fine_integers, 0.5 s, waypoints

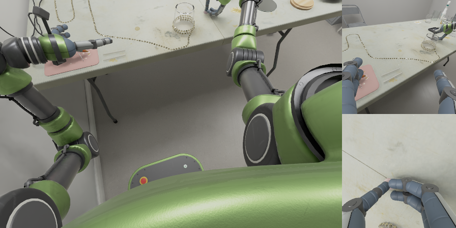R 803 -469 10, 35 18 -92, -81 -43 -40, 0, tips 0 -26 146, 12 -8 133, -12 -8 133. L 567 104 190, 74 -51 -43, -57 -82 0, 126, tips 0 75 145, 12 -74 147, -12 -74 147. Camera 91 -19 525, 39 -13 -91, -31 -95 0
80258,-46926,1013,-23844,14275,-3005,36,0,-2557,14577,1152,-810,13317,-1152,-810,13317,56736,10408,19011,23040,-7228,14629,12610,0,7518,14543,1152,-7408,14653,-1151,-7408,14653

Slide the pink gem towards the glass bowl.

72363,-51294,866,-23656,14551,-3024,12,0,-2258,14651,1152,-830,13231,-1151,-830,13231,56808,10368,19034,23041,-7227,14630,12610,0,7519,14542,1152,-7410,14652,-1151,-7410,14652
